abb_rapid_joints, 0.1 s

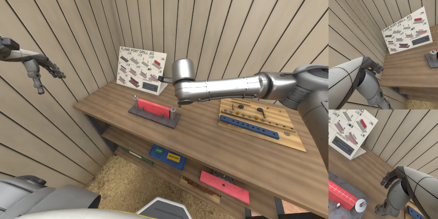R joints 90 33 -79 117 57 -97 113, 599 40 144, 1 0 -100, 98 -19 1, 56, tips 13 15 134, 26 87 135, 7 87 135, -11 44 71. L joints -10 81 49 130 78 -102 46, 415 562 283, 0 0 -100, -94 -35 0, 104, tips 9 10 133, 25 -112 135, 6 -113 135, -11 -113 131. Torso joints 663. Base. Camera 134 23 516, 70 17 -69, 24 -97 0
T_ROB_R: MoveAbsJ [90.4,33.1,-79.1,117.0,57.3,-97.2,112.7], vmax, fine, tool0;
T_ROB_R: g_MoveTo 56.3;
T_ROB_R: Set_thumb [12.7,14.6,134.1];
T_ROB_R: Set_index [25.7,87.4,135.3];
T_ROB_R: Set_middle [7.2,86.8,135.4];
T_ROB_R: Set_ring [-10.7,43.8,71.0];
T_ROB_L: MoveAbsJ [-10.4,80.7,49.1,129.8,78.2,-101.6,45.5], vmax, fine, tool0;
T_ROB_L: g_MoveTo 103.7;
T_ROB_L: Set_thumb [8.8,9.9,133.1];
T_ROB_L: Set_index [24.9,-112.5,134.8];
T_ROB_L: Set_middle [6.5,-112.6,135.3];
T_ROB_L: Set_ring [-11.4,-113.3,131.3];
Set_torso [663.4];
Set_base [0.0,0.0,0.0];

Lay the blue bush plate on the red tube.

T_ROB_R: MoveAbsJ [87.2,41.3,-79.3,122.8,55.4,-94.9,110.8], vmax, fine, tool0;
T_ROB_R: g_MoveTo 56.6;
T_ROB_R: Set_thumb [13.1,14.5,134.1];
T_ROB_R: Set_index [25.6,87.3,135.3];
T_ROB_R: Set_middle [7.1,86.9,135.4];
T_ROB_R: Set_ring [-11.2,43.8,70.7];
T_ROB_L: MoveAbsJ [-10.4,80.7,49.1,129.9,78.1,-101.6,45.5], vmax, fine, tool0;
Set_base [0.0,0.2,0.0];
